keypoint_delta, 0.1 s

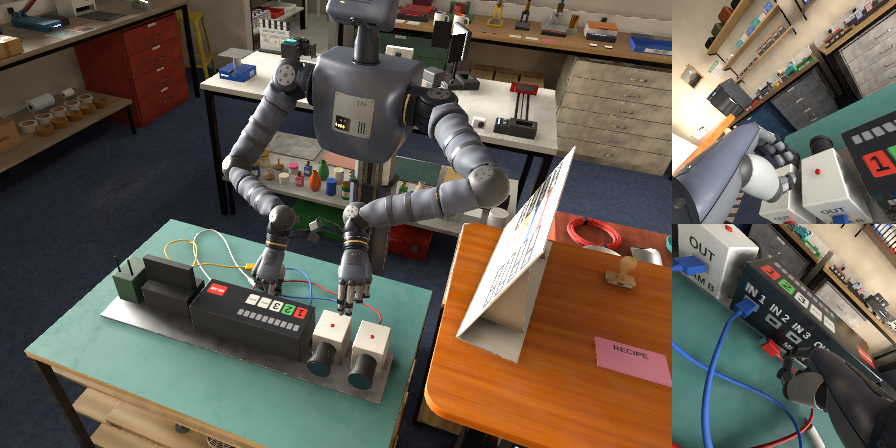R -140 965 930, -1 100 0, -32 -1 -95, 0, tips 33 78 95, 28 110 122, 5 40 64, -10 37 59, -22 37 54. L 53 819 754, -2 94 -34, 6 34 94, 16, tips 15 -32 124, 24 -62 125, 6 -63 125, -10 -40 66, -21 -39 60. Base. Camera 979, 2 60 80, 100 -4 0

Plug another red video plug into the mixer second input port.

R505503501t500501500i501499500m500499500r500500500l500500500 L500500500500501504500498496t500500500i500500500m500500500r500501500l500500500 B500500500
